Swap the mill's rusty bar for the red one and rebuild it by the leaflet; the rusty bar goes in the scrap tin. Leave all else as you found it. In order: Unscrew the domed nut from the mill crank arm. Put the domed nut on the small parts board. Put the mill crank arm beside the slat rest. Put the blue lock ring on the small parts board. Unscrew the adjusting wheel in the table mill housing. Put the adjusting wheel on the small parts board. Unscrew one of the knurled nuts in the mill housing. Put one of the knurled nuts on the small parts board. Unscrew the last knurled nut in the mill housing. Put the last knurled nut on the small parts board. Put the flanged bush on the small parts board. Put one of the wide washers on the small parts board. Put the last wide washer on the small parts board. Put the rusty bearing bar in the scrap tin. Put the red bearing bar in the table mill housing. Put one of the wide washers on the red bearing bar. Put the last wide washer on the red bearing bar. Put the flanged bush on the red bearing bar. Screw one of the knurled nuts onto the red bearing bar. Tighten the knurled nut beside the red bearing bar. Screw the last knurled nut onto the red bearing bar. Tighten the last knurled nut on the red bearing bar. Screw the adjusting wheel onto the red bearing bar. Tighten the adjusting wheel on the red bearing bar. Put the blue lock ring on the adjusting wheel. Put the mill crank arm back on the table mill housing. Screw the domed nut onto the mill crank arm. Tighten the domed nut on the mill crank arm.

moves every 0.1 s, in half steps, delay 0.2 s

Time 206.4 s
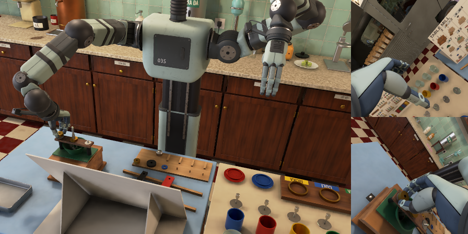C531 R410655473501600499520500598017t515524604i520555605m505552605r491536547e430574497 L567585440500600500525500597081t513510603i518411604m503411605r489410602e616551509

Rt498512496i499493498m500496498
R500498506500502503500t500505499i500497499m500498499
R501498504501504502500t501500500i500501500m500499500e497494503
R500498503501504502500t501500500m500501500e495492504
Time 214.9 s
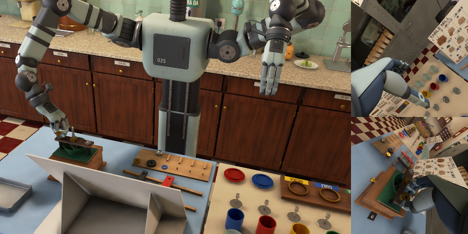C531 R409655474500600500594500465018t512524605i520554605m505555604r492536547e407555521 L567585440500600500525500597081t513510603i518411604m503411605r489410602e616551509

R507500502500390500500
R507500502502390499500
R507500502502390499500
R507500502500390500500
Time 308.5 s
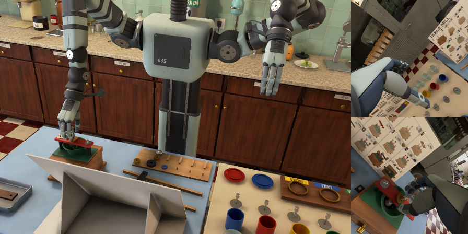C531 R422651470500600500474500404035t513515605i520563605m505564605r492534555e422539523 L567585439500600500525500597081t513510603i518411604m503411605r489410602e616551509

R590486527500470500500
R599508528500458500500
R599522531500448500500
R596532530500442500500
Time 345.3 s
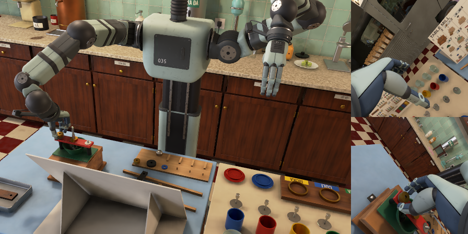C531 R409656473500600500518500598032t512517604i520562606m505561605r492534555e430574497 L567585440500600500525500597081t513510603i518411604m503411605r489410602e616551509

Rt500502500i500497500m500499500
Rt500505500i500494500m500496500
hold
Rt500505500i500494500m500496500
Rt500504500i500494500m500496500
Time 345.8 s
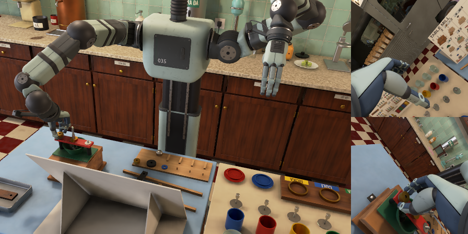C531 R410656473500600500518500598026t513520604i520558606m505559605r492534555e430574497 L567585440500600500525500597081t513510603i518411604m503411605r489410602e616551509

Rt500502500i500496500m500496500
Rt500499500i500499499m500496500
Rm500496500
Rt500502499i499496499m501500500
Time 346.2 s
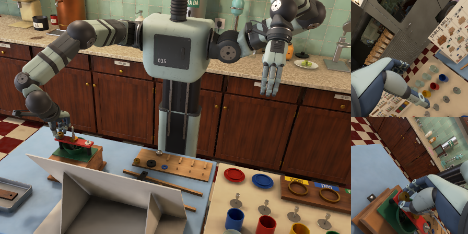C531 R409656473500600500518500598020t512522605i521555606m505555605r492534555e430574497 L567585440500600500525500597081t513510603i518411604m503411605r489410602e616551509

Rt501510498i499492499m500497499r500500499
Rt501516496i498489498m500494498r500500497
Rm499494497
R500500503500508500500t502515496i498489497m500494497
R500500503498546501500m500494497r500500498
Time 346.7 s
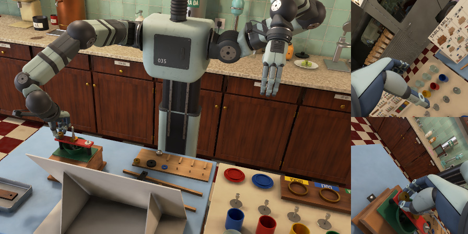C531 R410656473500600500518500598018t512523604i520554606m505553605r492534554e430574497 L567585440500600500525500597081t513510603i518411604m503411605r489410602e616551509

R500500503498586501500t502516496r500500498
R501500504500606500500t502517495i498488496m500493498r500500498
R501500504500610500500r500500498
R501500504500610500500t503518494r500500498
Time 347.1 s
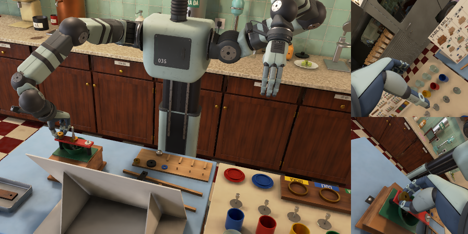C531 R410656473499600500549500587017t512523604i520553606m505553604r492534551e421573501 L568585439500600500525500597081t513510603i518411604m503411605r489410602e616551509

R503500503500610500500t505520494i498488496m499492497r500500498
R503500503500610500500t506521493r500501498
R503500503498608501500
R503500503498608501500m500494497
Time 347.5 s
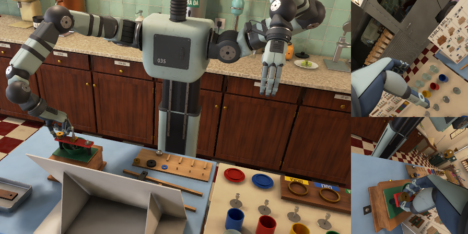C531 R409656473500600500598500521017t510523604i520552606m506552605r492534549e409566513 L567585440500600500525500597081t513510603i518411604m503411605r489410602e616551509

R504500505500610500500e485450553
R504500505500610500500r500501499
R504500505501610502500
R504500505501610502500
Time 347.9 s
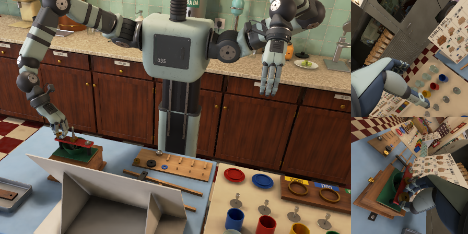C531 R409656473500600500575500434017t510523605i521552606m505552605r492535548e404552527 L567585440500600500525500597081t513510603i518411604m503411605r489410602e616551509

R507500505501608502500
R507500505501600502500
R505500506501590502500t508521493m499492497e546480470
R504500505501586502500e560486456
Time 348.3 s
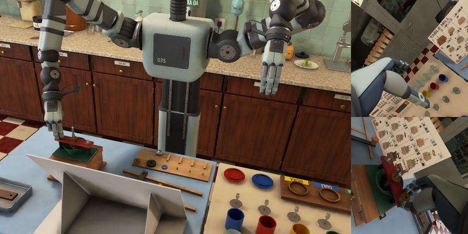C531 R409656473500600500512500401017t509523604i521552606m505553605r492536547e408546529 L567585440500600500525500597081t513510603i518411604m503411605r489410602e616551509

R504500505500584500500
R505498503501582502500t508520493i497487495
R505500503501586502500
R504500502501592502500
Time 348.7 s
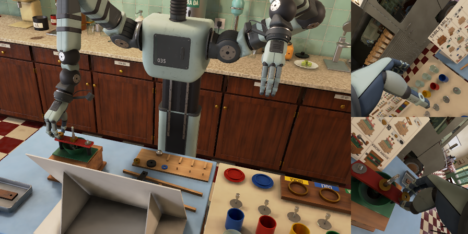C531 R409656473501600500448500414017t511524604i521553606m504553605r492536547e420542521 L567585440500600500525500597081t513510603i518411604m503411605r489410602e616551509

R504498502501598502500
R503498500501604502500t505519494i498484495
R502500499501610502500
R502498499501610502500
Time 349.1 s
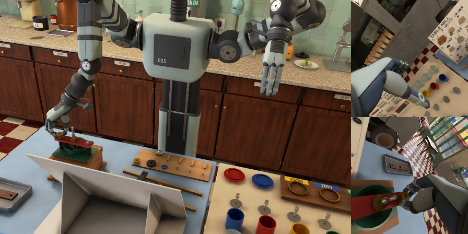C531 R409656474500600500406500467017t513524604i520555606m504553605r492536547e438545508 L567585440500600500525500597081t513510603i518411604m503411605r489410602e616551509

R502498499501610502500
R502500499501610502500
R500498500501612502500m501494498
R499498498500610500500
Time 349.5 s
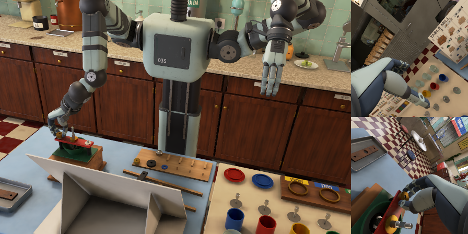C531 R410656474500600500412500547017t513523605i521553606m504552605r492536547e441554501 L567585440500600500525500597081t513510603i518411604m503411605r489410602e616551509

R499498498498610501500
R498498501498610501500
R498500501498610501500
R498500501497612500500e448540508
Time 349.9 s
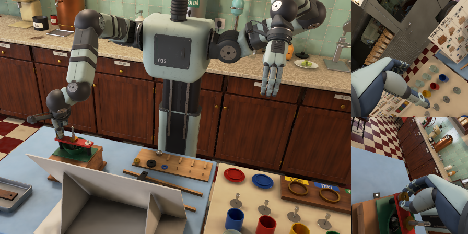C531 R410656474499600500475500597017t512523605i522553606m506553605r492536547e437567496 L568585439500600500525500597081t513510603i518411604m503411605r489410602e616551509

R500498503499586498500
R500498503500542497500t509521493m499492497
hold
Rt513521493m499491496
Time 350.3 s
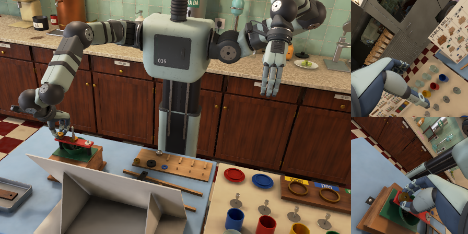C531 R410656474500600501551500586017t508523604i522551606m506554605r492536547e426576498 L567585440500600500525500597081t513510603i518411604m503411605r489410602e616551509

hold
Rt507511498i498493498m500496499
Rt499500500i500499500m500500501
Ri500501500m500501500
